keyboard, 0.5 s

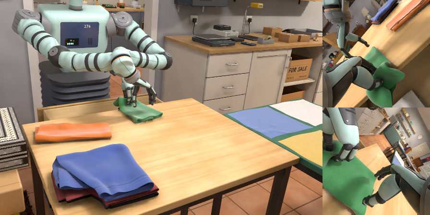R -46 446 1151, 5 99 -9, 84 0 54, 61, tips 12 3 105, 18 76 106, 3 76 105. L -119 480 1256, 0 100 0, -54 0 84, 8, tips 13 -31 104, 17 -51 105, 4 -51 105. Base. Camera 1311, 2 37 93, 100 -6 0

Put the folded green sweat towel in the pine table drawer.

R> d2 f10 w5 x5 thumb 0 2 0 index 0 -1 0 middle 0 -2 0 L> x8
